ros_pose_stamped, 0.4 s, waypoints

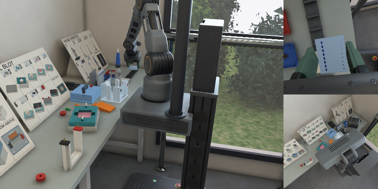R 308 -415 113, 2 -51 -86, -100 -2 -1, 56. Base. Camera -199 1250 605, 24 -90 -37, -96 -27 4
pose: {position: {x: 0.3078, y: -0.4153, z: 0.1126}, orientation: {x: 0.689, y: -0.675, z: 0.191, w: 0.180}}
gripper: {position: 0.0564}
base: {forward: 0.0000, left: 0.0000, turn_left: 0.000}

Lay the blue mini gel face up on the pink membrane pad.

pose: {position: {x: 0.2683, y: -0.3086, z: 0.1655}, orientation: {x: 0.526, y: -0.817, z: 0.142, w: 0.190}}
gripper: {position: 0.0543}
base: {forward: 0.0001, left: 0.0000, turn_left: 0.000}
